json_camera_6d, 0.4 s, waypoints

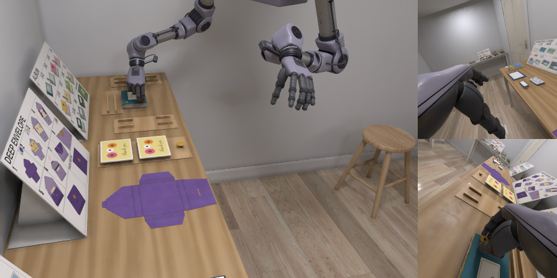R -295 -177 1698, -3 87 50, 10 50 -86, 12, tips 16 29 125, 21 57 125, 5 55 125, -12 43 55, -28 40 51. L 210 -103 1085, -27 96 7, -33 -16 93, 96, tips 15 12 123, 26 -105 124, 5 -106 125, -16 -106 122, -40 -102 103. Base. Camera 752, 3 -86 -50
{"right": {"position": [-0.295, -0.177, 1.698], "rotation": [0.995, -0.024, 0.100, 0.098, 0.500, -0.860], "gripper": 0.012, "thumb": [0.016, 0.029, 0.125], "index": [0.021, 0.057, 0.125], "middle": [0.005, 0.055, 0.125], "ring": [-0.012, 0.043, 0.055], "little": [-0.028, 0.040, 0.051]}, "left": {"position": [0.210, -0.103, 1.085], "rotation": [-0.904, -0.222, -0.365, -0.334, -0.164, 0.928], "gripper": 0.096, "thumb": [0.015, 0.012, 0.123], "index": [0.026, -0.105, 0.124], "middle": [0.005, -0.106, 0.125], "ring": [-0.016, -0.106, 0.122], "little": [-0.040, -0.102, 0.103]}, "base": [0.000, 0.000, 0.000]}

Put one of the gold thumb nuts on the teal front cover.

{"right": {"position": [-0.296, -0.177, 1.698], "rotation": [0.669, 0.393, -0.631, -0.742, 0.304, -0.598], "gripper": 0.000, "thumb": [0.017, 0.041, 0.122], "index": [0.020, 0.050, 0.123], "middle": [0.005, 0.049, 0.123], "ring": [-0.012, 0.043, 0.055], "little": [-0.027, 0.040, 0.051]}, "left": {"position": [0.210, -0.103, 1.085], "rotation": [-0.904, -0.221, -0.365, -0.335, -0.162, 0.928], "gripper": 0.096, "thumb": [0.015, 0.012, 0.123], "index": [0.026, -0.105, 0.124], "middle": [0.005, -0.106, 0.125], "ring": [-0.016, -0.106, 0.122], "little": [-0.040, -0.102, 0.103]}, "base": [0.000, 0.000, 0.000]}
